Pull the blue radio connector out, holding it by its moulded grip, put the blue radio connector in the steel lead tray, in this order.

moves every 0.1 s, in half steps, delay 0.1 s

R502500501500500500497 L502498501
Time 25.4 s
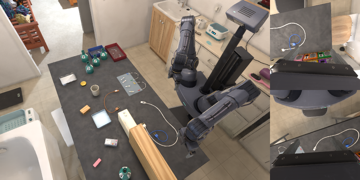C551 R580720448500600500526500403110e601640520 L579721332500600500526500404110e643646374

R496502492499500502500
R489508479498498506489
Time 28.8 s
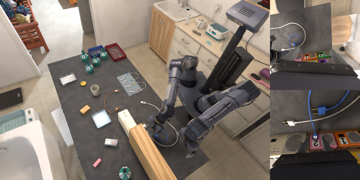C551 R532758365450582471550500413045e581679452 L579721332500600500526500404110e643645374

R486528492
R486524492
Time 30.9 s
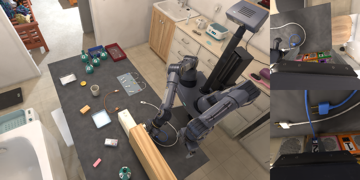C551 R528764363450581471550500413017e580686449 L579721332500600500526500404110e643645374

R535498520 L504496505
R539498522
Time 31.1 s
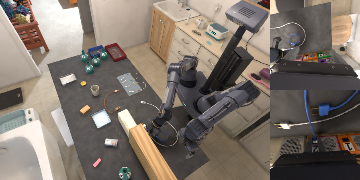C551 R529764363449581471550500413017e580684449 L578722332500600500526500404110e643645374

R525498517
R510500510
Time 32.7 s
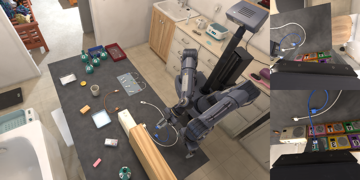C551 R549732368438572470545501410017e598661458 L579721332500600500526500404110e643646374

R500388503491508518500
R500388503493506520500
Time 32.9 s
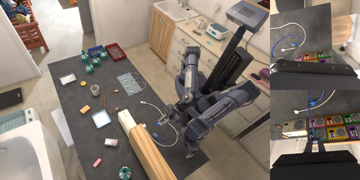C551 R549720368433567470542501409017e601657460 L579721332500600500526500404110e643646374

R500388503494506518500
R500388503492508517500e517486508
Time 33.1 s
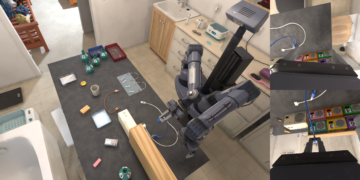C551 R549708368427562469540501408017e605655461 L579721332500600500526500404110e643646374

R501388506492508517500e515488507
R496392515492508517500
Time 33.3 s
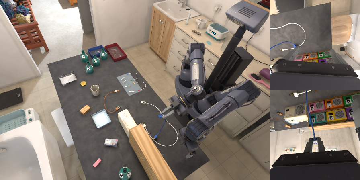C551 R549696368423556470537501407017e607653462 L579721332500600500526500404110e643646374

R491398528492510517500
R480410553495510514500
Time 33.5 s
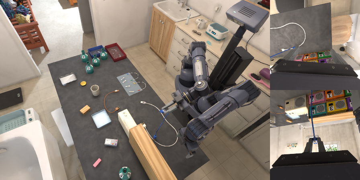C551 R549685369419551471534501406017e609652464 L579721332500600500526500404110e643645374

R471426574496512512500
R463454590497512508500
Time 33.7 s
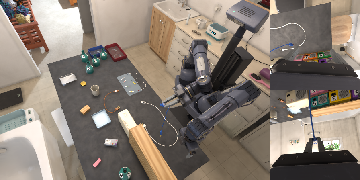C551 R547675373415546473531500405017e610649467 L579721332500600500526500404110e643645374

R460476598498512503500
R458490601499512502500
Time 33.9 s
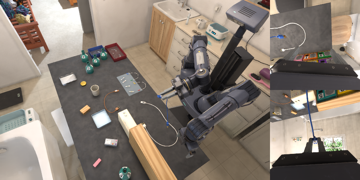C551 R543670383413543476527500404017e610645474 L579721332500600500526500404110e643645374

R458496604500512500500
R459500602501512498500
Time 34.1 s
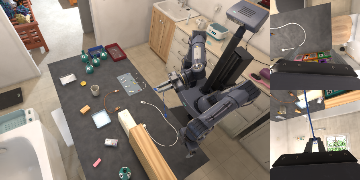C551 R538668393412542479523500403017e610642481 L579721332500600500526500404110e643645374

R458498604500512500500
R459498602500512500500
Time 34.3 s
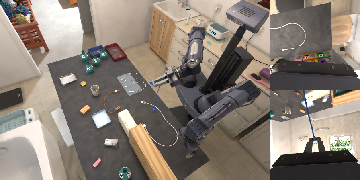C551 R534669404411542483519500402017e610640489 L579721332500600500526500404110e643645374

R459498602500512500500
R459500602500512500500
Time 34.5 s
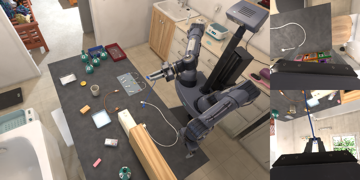C551 R529668415410542487514500401017e610639496 L579721332500600500526500404110e643645374

R460498601500510500500
R459498602500510500500
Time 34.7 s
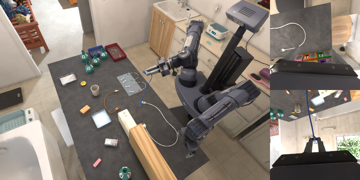C551 R524669425410542491510500401017e610638502 L579721332500600500526500404110e643645374

R459498602500512500500
R461498596500512500500
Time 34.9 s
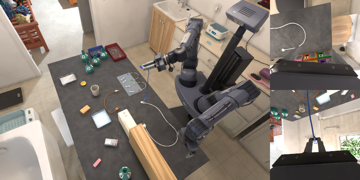C551 R520669436409542494507500400017e610637509 L579721332500600500526500404110e643645374

R466498587500510500500
R473498568500506500500
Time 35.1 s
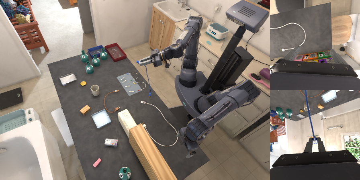C551 R516669446409542498502500400017e610637514 L579721332500600500526500404110e643645374

R483498548500504500500
R493500522
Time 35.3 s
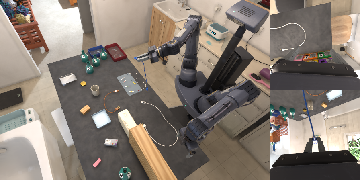C551 R512668454409542500500500400017e611637518 L579721332500600500526500404110e643645374

R498498509500502500500
hold
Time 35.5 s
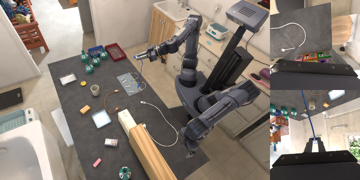C551 R511669457409542501499500400017e611638519 L579721333500600500526500404110e643645374

hold
hold
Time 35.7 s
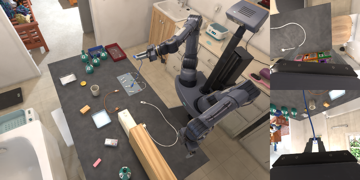C551 R511669457409542501498500400017e611638519 L579721332500600500526500404110e643645374

hold
hold
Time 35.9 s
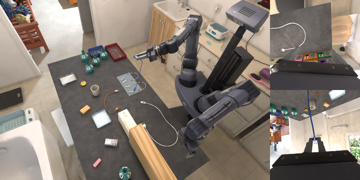C551 R511668457409542501498500400017e611638519 L579721332500600500526500404110e643645374

R503498502
R503490502e499494502 L502490501e500492500
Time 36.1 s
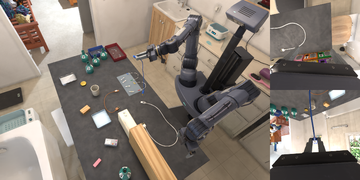C551 R511668457409542501498500400017e611638519 L579721332500600500526500404110e643645374

R503478502e499480502 L502476501e500478500
R500462503e497464500 L500460503e500464500
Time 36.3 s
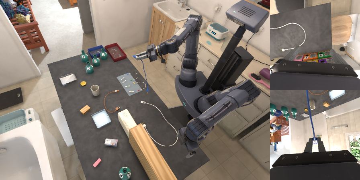C551 R511668457409542501499500400017e611637519 L579721332500600500526500404110e643645374

R500450503e500456500 L502450504e500456500
R502446504e500456500 L503444502e502456501
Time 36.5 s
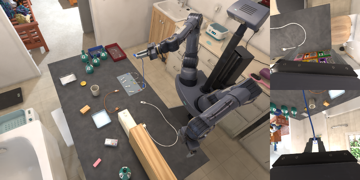C551 R511664457409542501499500400017e611634519 L579717332500600500526500404110e643641374

R503448502e500458500 L502446501e500458500
R502454501e500460500 L502454501e498460499
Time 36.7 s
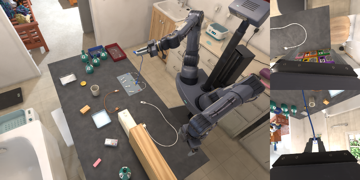C551 R511658457409542501499500400017e611629519 L579711333500600500526500404110e643636374

R502458501e498460499 L502460501e498460499
R502460501e500458500 L502460501e498460499
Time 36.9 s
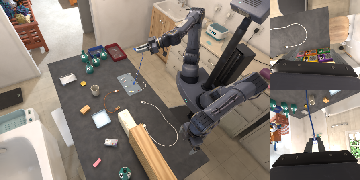C551 R511653457409542501499500400017e611624519 L579706333500600500526500404110e643632374

R502460504e500458500 L503460502e498458499
R503456502e500456500 L503456502e499456502
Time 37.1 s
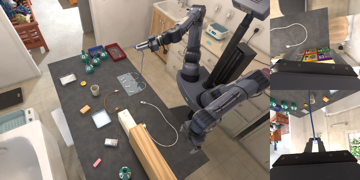C551 R511649457409542501498500400017e611620519 L579702332500600500526500404110e643628374

R503460502e500456500 L500460503e497458500
R502472501e500460497 L500472503e497462498
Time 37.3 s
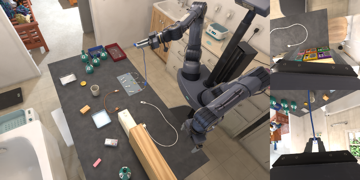C551 R511644457409542501499500400017e611615519 L579697332500600500526500404110e643623374

R500486503
hold
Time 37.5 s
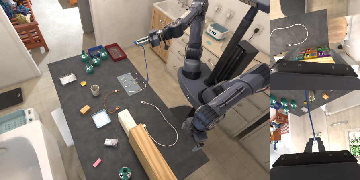C551 R511641457409542501499500400017e611611519 L579694333500600500526500404110e643619374

hold
hold
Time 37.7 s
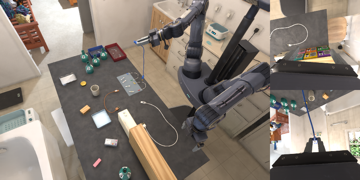C551 R511641457409542501499500400017e611610519 L579694332500600500526500404110e643618374

hold
hold
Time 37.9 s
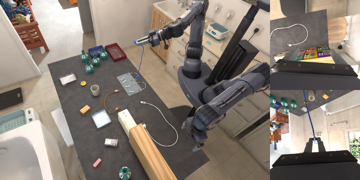C551 R511641457409542501499500400017e611610519 L579694332500600500526500404110e643618374

B502498500
B506492502
